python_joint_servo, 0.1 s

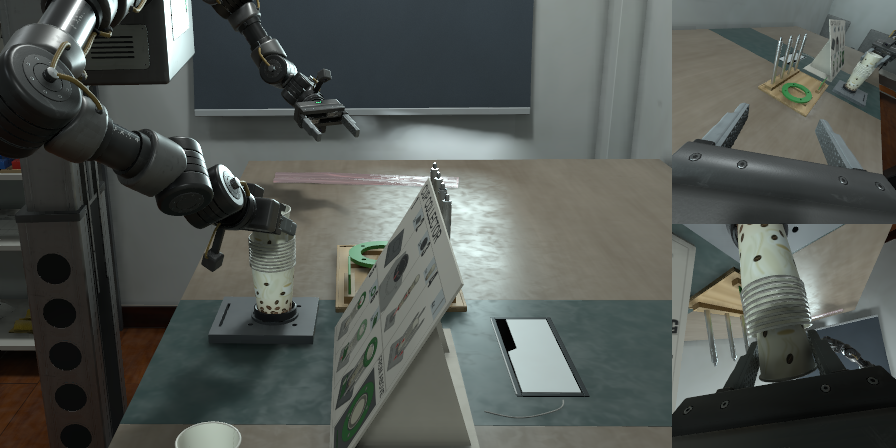R joints -27 72 -23 126 -14 8 33, 294 -270 178, 37 79 -49, -91 42 0, 60. L joints 54 74 -111 101 16 33 -127, 427 324 194, 40 -86 -31, -91 -42 2, 88. Torso joints 844. Base. Camera 352 -1556 625, 4 94 -33, 100 -4 -1
right.servo_j([-0.479, 1.262, -0.402, 2.191, -0.243, 0.137, 0.569])
right.gripper.move(0.060)
left.servo_j([0.947, 1.285, -1.931, 1.767, 0.282, 0.568, -2.211])
left.gripper.move(0.088)
torso.move(0.844)
base.move(0.000, 0.000, 0.000)

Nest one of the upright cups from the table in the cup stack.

right.servo_j([-0.479, 1.263, -0.402, 2.191, -0.243, 0.135, 0.569])
right.gripper.move(0.088)
